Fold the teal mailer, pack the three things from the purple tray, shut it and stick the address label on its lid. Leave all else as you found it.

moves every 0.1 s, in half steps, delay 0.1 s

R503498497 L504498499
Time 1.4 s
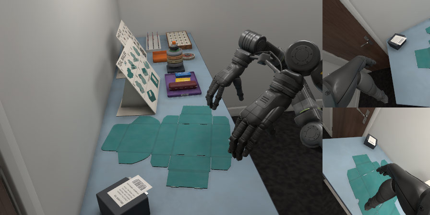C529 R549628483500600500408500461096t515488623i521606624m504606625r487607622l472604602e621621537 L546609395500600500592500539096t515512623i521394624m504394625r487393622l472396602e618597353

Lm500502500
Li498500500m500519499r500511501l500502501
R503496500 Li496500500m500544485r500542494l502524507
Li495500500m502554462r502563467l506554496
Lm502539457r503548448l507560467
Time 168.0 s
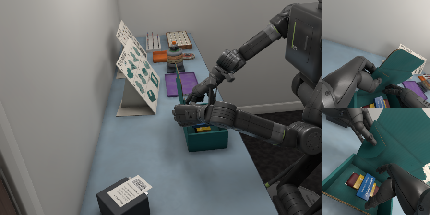C529 R530650511500600494400500495096t515489623i523604625m506604625r490540566l479540558e576631587 L510633488498537593600494505001t517464622i520448625m505448623r488447619l472446608e606648449

R501498502
hold
R499498506t500501500i500497500m500498500
R502486540487500500500t500506501i500491501m500492500
R504472584473500499500t500511501i501487500m500488500e516522601 L501516502
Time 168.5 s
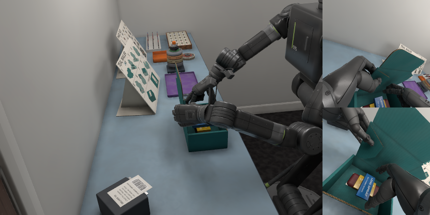C529 R530650512500600493400500495096t515490624i523603625m506604625r490540566l478540559e576631587 L510633488498537593600494505001t517464622i520448625m505448623r488447619l472446608e606648449

R504462618462500498500t500514500i501488500m500488500e528524638
R505458626461502496500t500511500i500490500m500488500e540520640 L500516503
R498460623462504498500t500505500m500495500e553518630
R489460623463504499500i500499500m500499500
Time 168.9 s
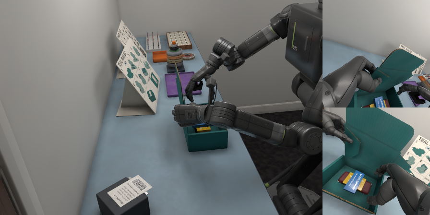C529 R531642533501595469400500496066t515505624i524586625m506587625r490540566l478540559e584636616 L509633488497537593600494505001t517464622i521448625m505448623r488447619l472446608e605648449

R482462620463506499500t500506500i500498500m500499500
R478462619465506498500t499500500i500499500
R450472590469498497500t500501500
R414482553473488499500t500507500i500496500m500495500r500500499l501500499
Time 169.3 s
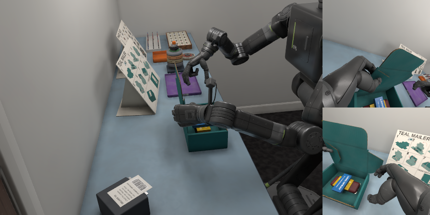C529 R528635556500585447400499499062t515508625i524584626m506586625r490540566l478540559e595636634 L509633488497537593600494505001t517464622i521448625m505448623r488447619l472446608e605648449

R385492517477476498500t500499500i500500499m500499500r500499500l501499500
R378496494483468498500t500500499i500501500
R384498481487466497500t500498500r500500501l500500501
R393500477490466498500
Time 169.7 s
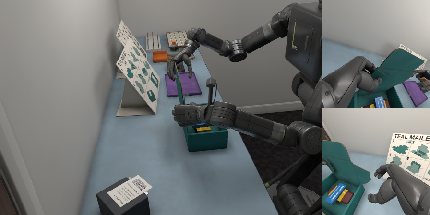C529 R510633559510577436401500485059t515509624i524583625m506584625r490540566l479539559e589632631 L509633488497537593600494505001t517464622i521448625m505448623r488447619l472446608e605648449

R418504464492470499500 Lt495471486i498522487m500514491r501502499
R455508439492474499500 L504516502499498498500
R493506431493482498500 L507516502497492500500
R522496448496490498500 L510516502498480501500i497521489m501513492r500501500
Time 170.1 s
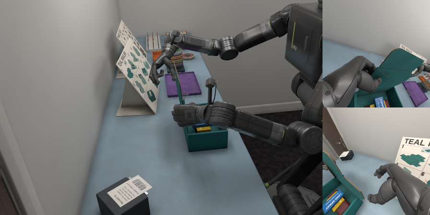C529 R493633551526571434407500463060t515509625i524584626m506585625r490540567l479539560e574623613 L509633488496536593600494506001t517464622i522448625m504448623r489447619l472446608e606649450

R539492475493498498500 L513516503497470503500
R545494492488500495500 L515516503497464503500t503467483i497520490m501509497r500499501
R545500492481504492500 L515514503497466503500
R545502486475508489500 L513514503498476504500t503468483i497520489m500511495r500502499l501502500
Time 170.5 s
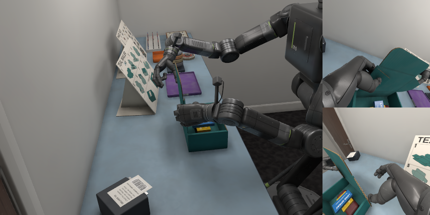C529 R500632546529566431408500461058t514511625i524584626m506585625r490540567l479539560e578629615 L510633488478537590597498525001t518463622i522447625m505446625r488444620l472443609e614654452

R546506478469512487500t502497500 L510514502497492505500
R544504469466518487500 L507514502498510504500t502470485m499513493r500505498l501506499
R538504461468522490500 L504516502498524501500
R527504454474526493500t503498500 L501516502498532501500
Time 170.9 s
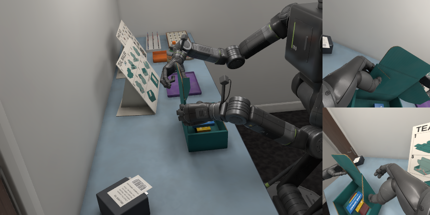C529 R508633541526548416405500470060t513509624i524584626m506585625r490540567l479539560e588640616 L511633488474537589596503527001t518462621i522447625m503446625r488444620l473442610e616655451

R515502452481528495500 L503514503497532500500
R502500449489528496500t504499500 L504514502497526500500t500471485i497523488m503513493l499503499
R496498454494522499500t504501500 L504514502499518498500
R496498473
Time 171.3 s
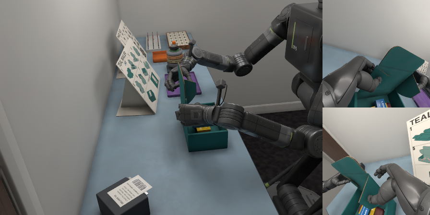C529 R510633532512538408401500488063t514506624i524584626m506585625r490540567l479539560e593647611 L512633488491537592600506507001t519462621i522446625m502447625r488446620l473447609e611651449

R498498488500506500500t503503500
hold
Rt503503500
Lt498471485m503513493r500501500l501501500
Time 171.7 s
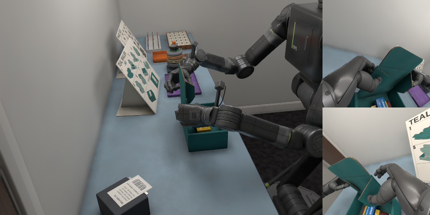C529 R509633529508537408400500492062t515508624i524584626m506585625r490540567l479539560e594648610 L512633488493537593600506505001t519462621i522446625m502447624r488447619l472447608e611651449

R502498499t502502500i500498500m500498500
R512498495t500501500i500495500m500495500
R524498491500502500500
R534498488500504500500i500495500m500495500
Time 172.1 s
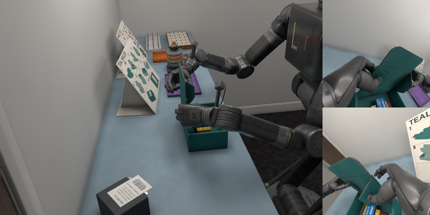C529 R510633529508537407400500492057t515508624i524581626m506581625r490540567l479539560e595648610 L512633488493537593600506506001t519462622i522446625m506447625r488446620l473448609e611651449

R534498488i500495500m500495500
R521498491500502500500i500495500m500495500
R503500495i500495500m500495500
R495500497t501507500i500496499m500498499r500500499 L503512503499500498500t496471485r500502499
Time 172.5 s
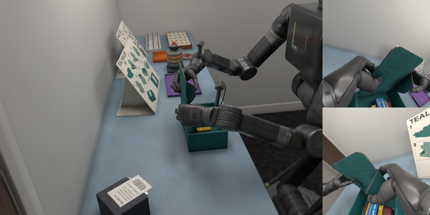C529 R515633527506537407400500494053t515508624i524576626m506576625r490540567l479539560e597650610 L512633488493537593600506505001t519463622i522447625m506447625r488446620l473448609e611651449

R492500496t502525497i499489498m500491497r500500497l500500498
R490500498t503541491i498483496m499485495
R492498499t503539488i498481494m499482493r500500497l501500497
R492498499t502526490i498480493m499482493r500500497
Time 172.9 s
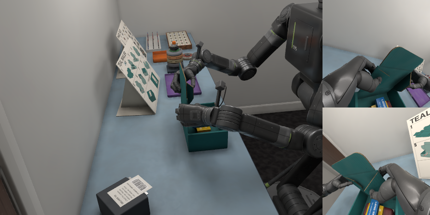C529 R514633526506537407400500494015t516536620i523565624m506566622r490540564l479539558e596650609 L512633488492537593600506506001t519463622i522447625m506447624r488447620l473448609e611651449

R491498502t501516493i498479493m500482494r500500497l501501498
R490498503t501515494i498481494m500484495r500500497l500500498
R490498503t501518492i497481493m499484494r500500497l500500498
R490498500t501523489i497480492m499483493l500500498
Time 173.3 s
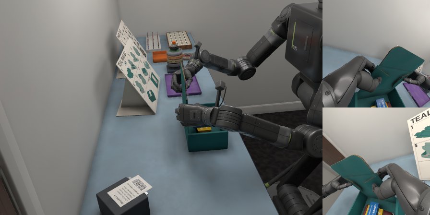C529 R512633526506537407400500494002t517540620i523557623m506557622r490540561l479540555e595649609 L512633488493537593600506505001t519463622i522447625m506447624r488447620l473447609e611651449

R490500500t501525488i497480491m500483492r500501497l500501498 Lt495471486m499514492
R490504500i501480491l500501498 L503512503
R489504499
R487502497t501528486i497483492r499501499l500501499 Lm503515491l500501500
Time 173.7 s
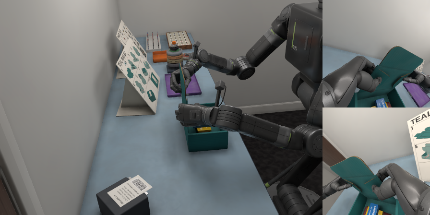C529 R511632527506537407400500494001t516538621i523554623m504554623r490541557l479541552e594648608 L512633488492537593600507506001t518463622i522447625m502447624r488447620l473447609e611651449

R489502499
R493502498
Ri500482491r500502499
Lt494472486m500514492r501502500l499501500
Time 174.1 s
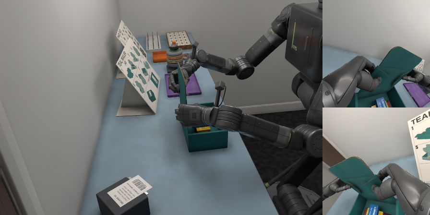C529 R509632526506537407400500493001t515538621i519554624m505554623r490542556l478542551e593648608 L512633488492537593600506506001t518462622i522446625m506447624r488447620l473448609e611651449

hold
Lm501515491
Rt500528486
hold
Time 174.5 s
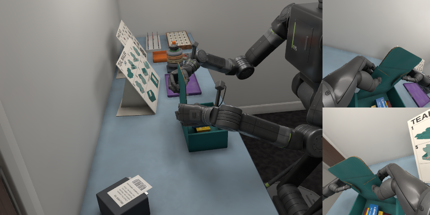C529 R509632526506537407400500494001t516538621i522554624m505554623r490543556l478542551e593648608 L512633488492537593600507506001t518463622i522446625m504447624r488447620l472449609e611651449

R500502500t500516494i499490496m500491496
R503502500t500502500i500499500m500499500
R506502501t500499500i500501500m500501500
R508502501t500499499i499501499m500501499
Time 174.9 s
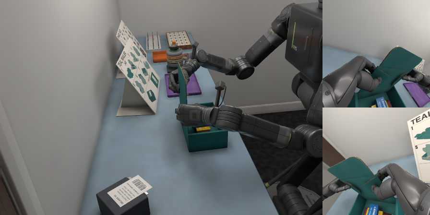C529 R509632526506537407400500494004t516536622i523555624m505555624r490543556l478542551e593648608 L512633488492537593600506506001t518463622i522447625m506447624r488447620l472449609e611651449

R510502502t500498499i499502499m500501499 Lt494471485m499514491r500502499l501501500
R508500504t500498500i500502500m500501499
R508500504t500491502i500509501m500509500r500499502l500499502
R508500504t500483502i501517500m501517500r500498506l500499503
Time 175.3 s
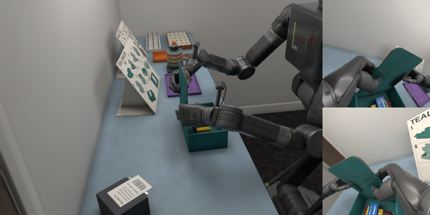C529 R511632527506537407400500494012t515533622i522560625m505560624r490543556l478542551e594648608 L512633488492537593600506506001t518463622i522447625m503448624r488447620l472449609e611651449

R507500512t500475502i501523500m502524500r500499504
R504498527t500472500i501519500m501520501r500497504l501498503
R503498544t500474498i500513500m501512500r500498504l501498503
R503498557t500491499m500505500l501499503
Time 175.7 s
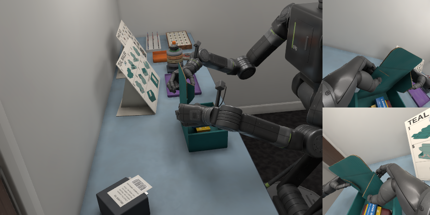C529 R512633530506537407400500494067t515503624i524584625m506586625r490540562l478539556e596649610 L512633488492537593600507506001t518463622i522447625m503448624r488448620l472449609e611651449

R497496559503498500500t500505501 Lt493471485i497521489m502515491
R489492550508494501500t500510502m500500501r500501502l500500502
R478482536515490503500t500507501
R467474519525484505500 Li497521489m500514492
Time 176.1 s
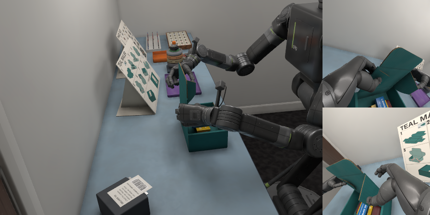C529 R510631541508542410400500491069t515504625i523589625m506588625r490540565l479539559e595646618 L512633488492537593600506506001t518463622i522447625m506448624r488448620l472449609e611651449

R459470507534480506500
R456468503536478506500
R455462498536482506500 Lm502515490
R449450488538488508500l500500501
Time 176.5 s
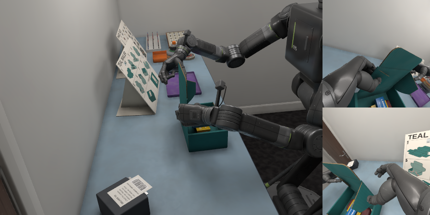C529 R504627543517559421402499478068t515505624i523589625m506588626r490540566l479539559e584635618 L512633488492537593600507506001t517463622i521447625m502448624r488448620l472449609e611651449

R444440476539492510500
R442436470540494511500 Lm500514491
R449438459537498511500 L503514503499500496500
R465442438534502511500 L500512503498500494500
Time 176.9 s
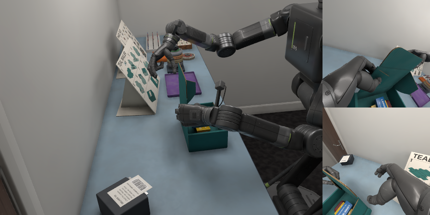C529 R493617539517578440404500472068t515505624i523589625m506588626r490540566l478539560e571617611 L512633488492537593600506506001t517463622i521447625m505448624r488448620l472449609e611651449

R484448415530504509500 L498512501498498491500
R499454398528506508500 L496510501500496490500
R508462390522508508500 L498508501498496491500
R515474389515510506500e497452417 L501508502497498497500
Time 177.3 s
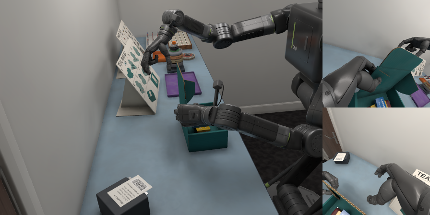C529 R489607520511590459403500476068t515505624i523589625m506588626r490540566l478539560e563598591 L511633488493537593600502507001t517463622i521447625m505448624r488447620l472449609e610650448

R522484391508508504500e498450429 L504506502
R527490395505508503500e502444439 L507506502498498501500
R531490412504506502500e506448457 L510506502498498504500
R541490443501504502500e500464484 L513506503
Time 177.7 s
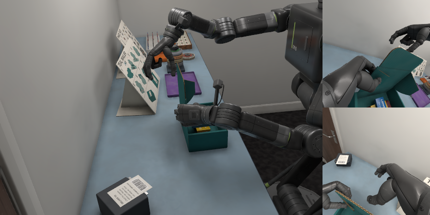C529 R493605501508592463402500480068t515505624i523589625m506588626r490540566l478539560e563590581 L511633488492537593600503508001t517463622i521447625m505448624r488447620l472448609e610650448

R549496475e497486518 L514506504498500501500
R557496494500502500500e496498537 L515506503
R561500505e495502538 L515508503499500496500
R562504506 L515508503501500492500
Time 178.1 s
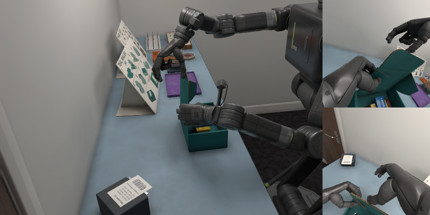C529 R504605496506593463402500482067t515506625i523589625m506588626r490540566l478539560e562586584 L514633488491537592600505508001t516464622i521448625m505448624r488446620l472447610e613652448

R560506507 L515508503500500487500
R559512506 L515508503499500486500i499517491m500513492l501504499
R556518506t500496500 L514510501500498487500t497467484i499514492m500512493l501505498
R555526504 L511510501501498486500t499465483i499512494l501506498
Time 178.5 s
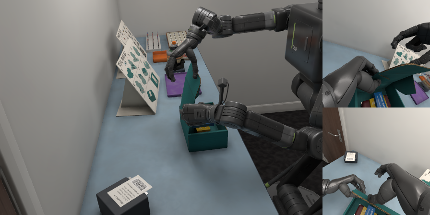C529 R513606497506593463402499482064t515509625i523589625m506588626r490540566l478539560e562588588 L516633489494538592600499507002t513468623i520453623m503449623r488446621l471444611e613652447

R549534506t500495500 L510510502i499508496m503513493l501507498
R543544506t500494500 L508510501499498498500t503462482i499502499m504513492
R538552505500502500500t500493500 L508508501499498511500t504460481i499500500l500508497
R531556506499508506500t499493499 L511508501498498520500t505460481i500503499l499509497
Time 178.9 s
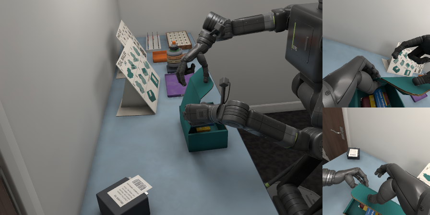C529 R523613497507593463402500482065t516508625i523589625m506588626r490540566l478539560e562593593 L518633489494538592600499507003t510471624i520456621m502449623r488446621l471443611e614652446

R526556507500512510500t498494499 L514510501499498527500i500503498m503512492
R521548506503514513500t498495499 L514510501498496533500t505461481i500503498
R518542506506512516500 L514510501498496535500m502511493r500504498l500507498
R517538504508512519500e502510496 L515510503496498537500t505462482m500509495l500506498
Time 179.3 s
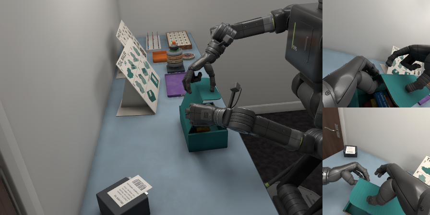C529 R527623498496593464401492491070t516503624i523589625m506588626r490540566l478539560e563600595 L521634489485536592597523507002t512468623i521453622m505450622r488446620l470446610e622657450

R515540503512512521500 L518512503498498538500
R515538503516512523500t498499500 L520516502496498539500i499507497m502511494l501504499
R515538503520512525500t498501500 L521518503496498539500t505465483i498509497m503512493l502504499
R516540500523510528500 L524522504496498539500i498510496
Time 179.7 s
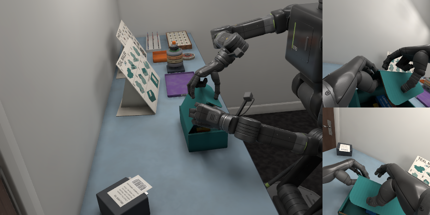C529 R530629499483594472402481496072t516501624i523589625m506588626r490540566l478539560e563601593 L524635489477533591589545506001t513467623i522451623m502449623r487447620l469448610e627660455

R517542499525508531500t498503501 L524524504496498539500
R520544499525508534500 L527528504495498538500i499514493m499511493e531512531
R518534500518508529500t499504501e510518461 L524522504497498531500e527506517
R508520501510504518500t500505501 L515514503i498512494m498510494l501502499e517502504
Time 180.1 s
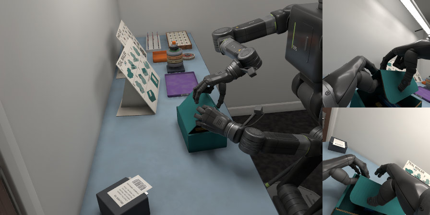C529 R534637499461592490408461497073t513500624i523589625m506588626r490540566l478539560e564603584 L529640490467527590572569506001t515466623i524451624m508449623r488448620l471448610e634664463

R500506503504502507500t500507500 Li496510495l501502499
Rt501507500 L501500502500500500500
Rt501507500 L501500502t504466483i499513494r501502499l502504499
Rt501507500 Lt505463482i499516493m497514494l502505498
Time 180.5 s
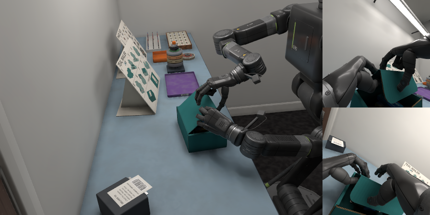C529 R534638499459591491409458497070t514503624i523589625m506588626r490540566l478539560e565604583 L530641490466526590570571506001t514466623i520450624m508449623r488447620l471448610e634664463

Rt501507500
Li500518493m499515493l503505498
hold
R496504501503500503500t502506501 L501506502500498500500
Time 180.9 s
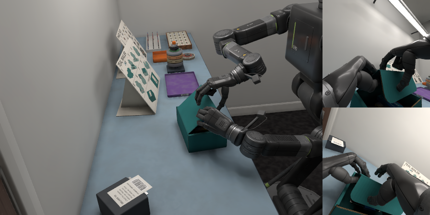C529 R534638499459591491409458497069t514504624i523589625m506588626r490540566l478539560e565604583 L530640490466526590570572506001t513466623i521450625m503449624r488447620l470449609e634664463

R493516501508498509500t502507501 L505510503499494506500t507463480i499516492e518504500
R493528501510498512500e506526492 L511518504498490510500e528504500
R497532503509498514500e513546494 L517524504498492510500e531504500
R504532505505498509500t502505500e517552502 L515528503499494506500t508462480i500516492m503514492r500501500e527504501
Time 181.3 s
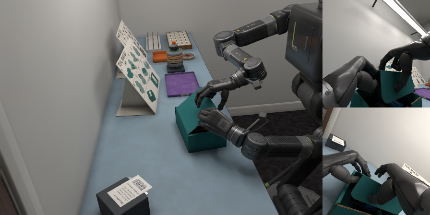C529 R534643499453588495412453494066t514507625i523589625m506588626r490540566l478539560e566609582 L531642490461525589564576507001t513466624i519451625m502449624r488447620l470448610e638665463

R505528509503498500500e513542510 L515530503e523502497
R505520519502496493500t502504500e506528523 L511528504i500514493e519500495
R504508533503490485500t501503500 L508520504t509461479i499512494
R505500547503486482500
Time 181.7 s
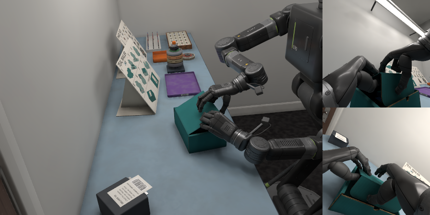C529 R536647502457590495410457490067t517506625i523589625m506588626r490540566l478539560e568614586 L533646490459524588562578508002t512467624i520452624m503449625r488446620l471445611e640665463

R503494554505484481500
R508494553505482481500t499499500 Lt511460479i499510495r500503499
R508494551503482479500t499497500
R507496543503486482500t499496500
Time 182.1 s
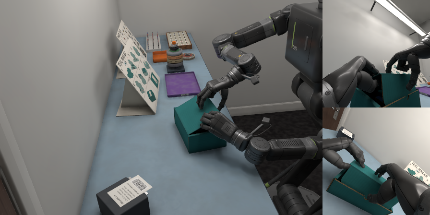C529 R538647512470595494407470478065t516508625i523589625m506588626r490540566l478539560e567613600 L533646490458524588561579508002t512467624i521452624m503449625r488446621l471445611e641665463

R504496527502492490500
hold
Ri501499501 Lt512460478i499510496l501508497
hold
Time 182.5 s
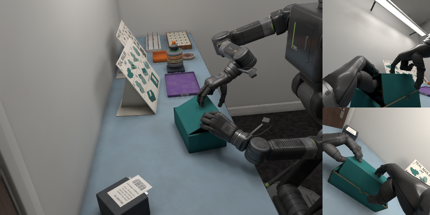C529 R539646515475596493407474474068t516506625i523589625m506589626r490540566l478539560e567612604 L533646490458524588561579508002t512467624i520452624m503449625r488446621l471445611e641665463

Lt511463483i500508497m502513493r500502499l503507498
R500500500499498498500m500499499 L501508502t505484495i500503498m501506497r500501500l501503499
R498500501e498492504 L501506502503500495500t500501500i500500499m500499500r500499500l500499500
R497502503500496497500i500498500 L500504503502500496500i500499500
R497500503 L498500501502500499500t500501499i500498500m500498500r500498500l499498500
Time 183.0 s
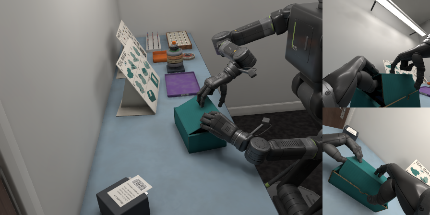C529 R539646515475597493407474474068t516505625i524588626m506588625r490540566l478539560e567611605 L533646490458524588562578508005t512470624i520451624m503448625r488444621l472443611e641665463

R497498503500496500500 L498496501500500500500t500501499i500497500m500498500r500498500l499498500
R497498503m500500501 L498494501t501502500i500495500m500495500r500496500l500497500
R498500504500496500500 L505488491t502505500i500486501m500489500r500490500l499486499
R498500504i499500500 L514484473t503510500i500482501m500485500r500489500l500487499
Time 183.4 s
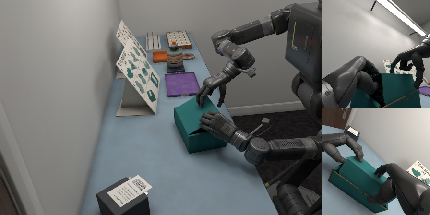C529 R538646515476597492408474471067t516505625i524588626m506588625r490540566l478539560e567611606 L533646490458524588562578508014t512474624i520447624m503443625r488441621l472440611e641665463

R498500504500496497500 L526480450t504515500i500480501m500482501r500486501l501487499
L534476434t504515499i500484500m501485500r500487501l501488499
R503504503505498488500 L520480437495494494500t502509500m501491500r500490500
R505510503510500474500 L498486450489488483500t499499500r500495500
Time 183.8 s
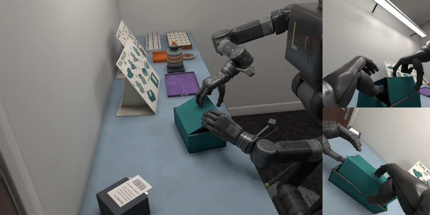C529 R538647516477597492408476469068t516505625i523588625m506588626r490540566l478539560e567610607 L537642479458524588562578508053t516491624i521423625m504423625r488423622l472421610e645663456

R505514503512500464500 L476494465487482475500t499494500l500498500
R504516502512500461500 L469496471486480470500t499494500
R503518500512500464500 L466498474483478470500
R501520502512500467500m500498500 L466496474483478470500
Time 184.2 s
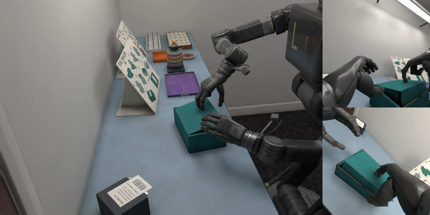C529 R539649516497600499405497468068t516505625i523588626m506589626r490540566l478539560e566609604 L534642472454537581572569509051t515487624i520421625m504421625r488420622l472418609e646660448

R501518502510500474500m500498499 L466496474484478471500
R501514502506500482500i501500500 L466496474484478471500e482448424
R503508503 L465496477484478471500
R503504503500500497500 L464494475483478470500
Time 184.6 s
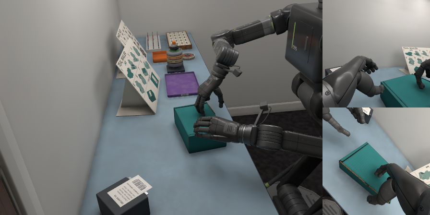C529 R540653516516599506407517469067t516505625i523588625m506588625r490540566l478539560e566609600 L525643466453557567584553514050t515486624i520421625m504421625r488420622l473418609e642649430

Rm500501501 L464496475484478471500
L464498472483476470500
L464500472483476470500
L462498472483476470500
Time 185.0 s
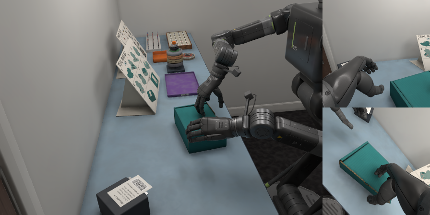C529 R540653516516599505407517469068t516505625i524588625m506588625r490540566l478539560e566609600 L519643461456571555590539521050t515486624i520421625m504421625r488420622l473418609e635647428

L460498471481476474500
L457500470479476478500
L456506469477474485500
Rm500501500 L455508467474472490500
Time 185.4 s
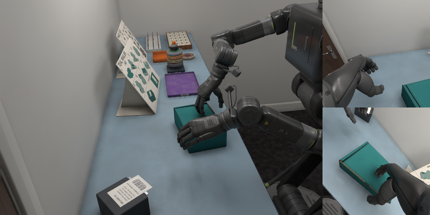C529 R540653516516599505407517469067t516505625i524588625m506588625r490540566l478539560e566609600 L510644453463585537591525533050t515486624i520421625m504421625r488420622l473418609e619643430

L454510466472472494500
L452510464471472496500
L451512465469474494500
L451512465469472494500
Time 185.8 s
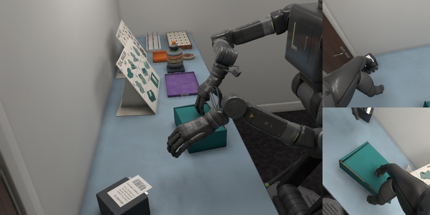C529 R540653516516599505407517469068t516505625i524588625m506588625r490540566l478539560e566609600 L500647445462592513585528545050t515486624i520421625m504421625r488420622l473418609e609642436

L451512465471472496500
L449512467471472496500
Rm500502500 L448514465471474496500
L447516463472476497500
